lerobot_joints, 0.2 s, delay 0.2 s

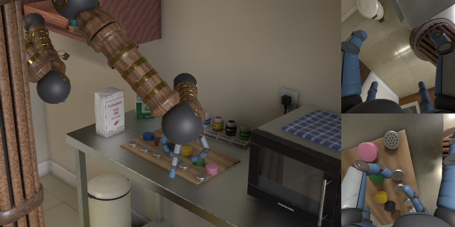R joints 95 50 -118 117 43 -88 -71, 449 -380 38, 0 0 -100, -24 97 0, 47, tips 0 -33 163, 146 0 157, 0 33 163, -146 0 157. L joints -77 43 108 133 -43 -110 35, 439 271 162, 0 0 -100, 0 -100 0, 195, tips 0 110 179, 110 0 179, 0 -110 179, -110 0 179. Torso joints 502. Camera -1085 -1247 988, 79 47 -40, 52 -86 0
{"right_j1.pos": 95.4, "right_j2.pos": 50.2, "right_j3.pos": -118.1, "right_j4.pos": 116.6, "right_j5.pos": 42.5, "right_j6.pos": -88.1, "right_j7.pos": -71.4, "right_grip.pos": 24, "right_thumb_x.pos": 0.0, "right_thumb_y.pos": -33.2, "right_thumb_z.pos": 162.8, "right_index_x.pos": 146.3, "right_index_y.pos": -0.1, "right_index_z.pos": 157.3, "right_middle_x.pos": 0.0, "right_middle_y.pos": 32.9, "right_middle_z.pos": 162.8, "right_ring_x.pos": -146.0, "right_ring_y.pos": 0.1, "right_ring_z.pos": 157.1, "left_j1.pos": -76.8, "left_j2.pos": 42.6, "left_j3.pos": 108.0, "left_j4.pos": 132.7, "left_j5.pos": -43.1, "left_j6.pos": -110.4, "left_j7.pos": 35.0, "left_grip.pos": 100, "left_thumb_x.pos": 0.0, "left_thumb_y.pos": 109.8, "left_thumb_z.pos": 178.8, "left_index_x.pos": 109.8, "left_index_y.pos": 0.0, "left_index_z.pos": 178.8, "left_middle_x.pos": 0.0, "left_middle_y.pos": -109.8, "left_middle_z.pos": 178.8, "left_ring_x.pos": -109.8, "left_ring_y.pos": 0.0, "left_ring_z.pos": 178.8, "t1.pos": 502.1}

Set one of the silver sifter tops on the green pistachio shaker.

{"right_j1.pos": 96.0, "right_j2.pos": 49.7, "right_j3.pos": -119.2, "right_j4.pos": 115.1, "right_j5.pos": 41.7, "right_j6.pos": -86.2, "right_j7.pos": -71.6, "right_grip.pos": 24, "right_thumb_x.pos": 0.0, "right_thumb_y.pos": -33.1, "right_thumb_z.pos": 163.3, "right_index_x.pos": 146.2, "right_index_y.pos": -0.1, "right_index_z.pos": 157.5, "right_middle_x.pos": 0.2, "right_middle_y.pos": 32.9, "right_middle_z.pos": 162.8, "right_ring_x.pos": -146.1, "right_ring_y.pos": 0.1, "right_ring_z.pos": 156.9, "left_j1.pos": -76.8, "left_j2.pos": 42.6, "left_j3.pos": 108.0, "left_j4.pos": 132.7, "left_j5.pos": -43.2, "left_j6.pos": -110.4, "left_j7.pos": 35.0, "left_grip.pos": 100, "left_thumb_x.pos": 0.0, "left_thumb_y.pos": 109.8, "left_thumb_z.pos": 178.8, "left_index_x.pos": 109.8, "left_index_y.pos": 0.0, "left_index_z.pos": 178.8, "left_middle_x.pos": 0.0, "left_middle_y.pos": -109.8, "left_middle_z.pos": 178.8, "left_ring_x.pos": -109.8, "left_ring_y.pos": 0.0, "left_ring_z.pos": 178.8, "t1.pos": 502.0}
